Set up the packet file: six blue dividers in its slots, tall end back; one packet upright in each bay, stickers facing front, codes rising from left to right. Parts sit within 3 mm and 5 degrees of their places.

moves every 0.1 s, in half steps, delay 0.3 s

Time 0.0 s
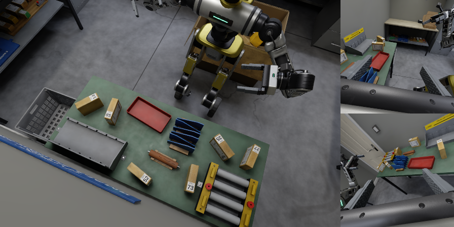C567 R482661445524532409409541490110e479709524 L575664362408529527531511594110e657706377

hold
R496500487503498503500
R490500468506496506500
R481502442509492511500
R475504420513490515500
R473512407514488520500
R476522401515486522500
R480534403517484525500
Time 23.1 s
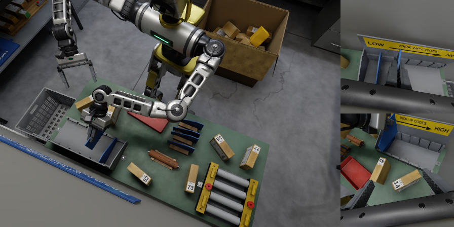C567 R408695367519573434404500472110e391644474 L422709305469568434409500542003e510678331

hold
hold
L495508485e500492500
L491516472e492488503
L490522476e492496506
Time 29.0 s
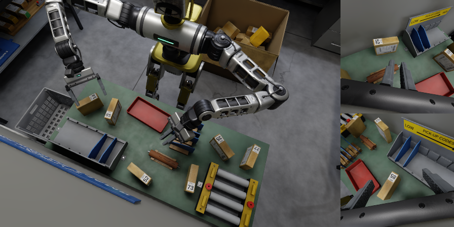C567 R427695344534573441413500450110e384644442 L506695303437568463449500586014e611664348

R497500503 L497500500 B497500509
L497500500 B492500519
L501500501 B487500534
R503498500 B483499548
L503500500 B480499559
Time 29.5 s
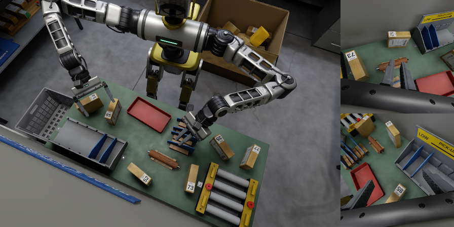C567 R434695338539573444418500443110e384644434 L517695304440568458442500582014e617664357

R501500499 B477499566
B475498571
L501500501 B474498573
B475498573
B476498569
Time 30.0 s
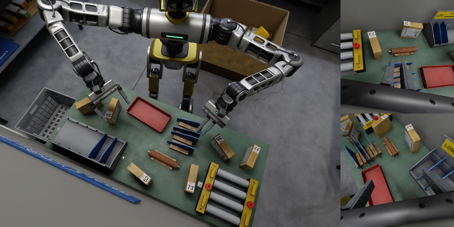C567 R458695334550573453432500427110e389644416 L546695318450568446427500568014e634664394

B478499563
B481499554
B486499543
B490499530
L497500497 B495500516
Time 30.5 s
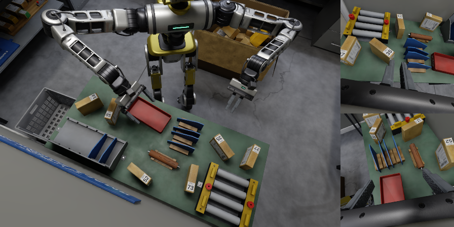C567 R487695337560573468453500412110e399644398 L576695344466568435412500547014e641664438

R497500500 L497500497
hold
hold
hold
hold
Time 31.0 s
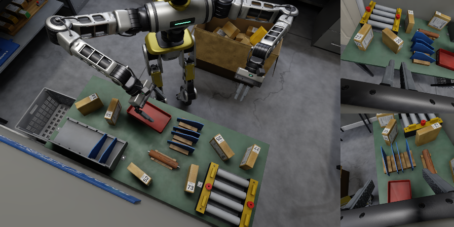C567 R495695339562573472460500408110e402644395 L583695352471568433408500540014e642664447

R499500499
R494500497500502500500
R487500493500504500500
R477500489500508500500
R467500485499510499500
R460500484499512499500e483516523
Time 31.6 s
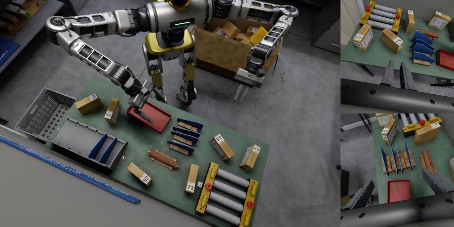C567 R494695338562573472459500409110e401645395 L583695352471568433408500540014e642664447

R454502481500516500500e482516524
R453504480500518497500e481526526
R449510481501518496500e479538527
R450514482503518494500e481548526
R456518485504518493500e485556521
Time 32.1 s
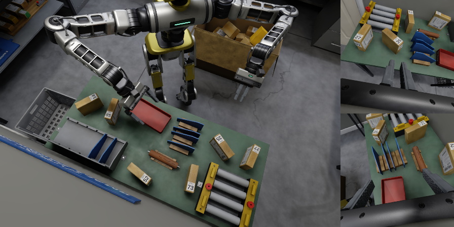C567 R484695334559572464448500414110e396651401 L583695352471568433408500540014e642664447

R464522488507518493500e488560519
R474528489507516493500
R489532489507512490500
R506534491508508489500
R523534494508504489500
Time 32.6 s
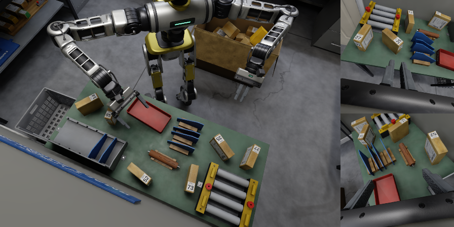C567 R472700330557570457435507424110e392666407 L583695352471568433408500540014e642664447

R541530495508502491500e528408460
R558528498507498493500
R575522500507492493500
R586514503504488493500
R593506507501486496500e554476433
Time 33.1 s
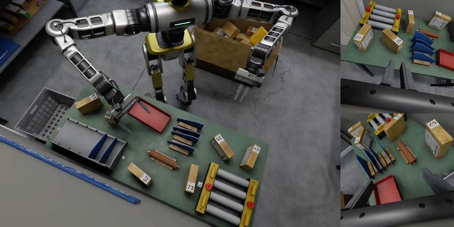C567 R478709328561568460432519429110e398650399 L583695352471568433408500540014e642665447

R598500508500484500500
R599494512497482503500e563480441
R599488515494482506500
R592482517493482507500e571470458
R585480518492482509500e569470466
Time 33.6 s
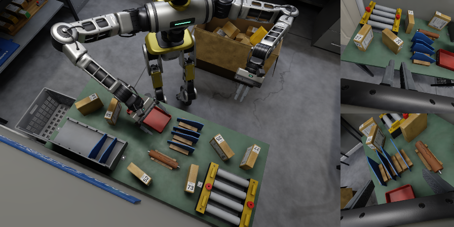C567 R502712329568567470442523422110e414642381 L583695352471568433408500540014e642664447

R577482521489484509500e569466475
R570482520489486509500
R560484519489488509500e562464490
R548484516489490509500
R537486514490492507500
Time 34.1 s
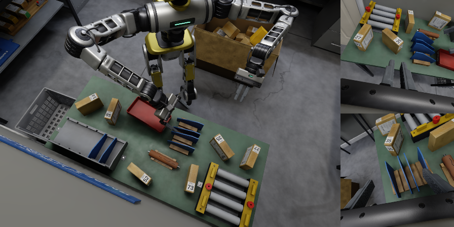C567 R526708334567570475455512412110e433632372 L583695352471568433408500540014e642664447

R528490511493494507500
R520494505494496506500
R511496503
hold
hold
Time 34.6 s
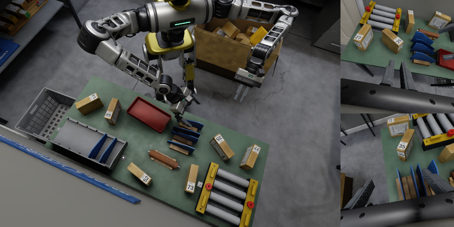C567 R537704338563573474461501408110e443629371 L583695352471568433408500540014e642664447

hold
hold
hold
R499502501
hold
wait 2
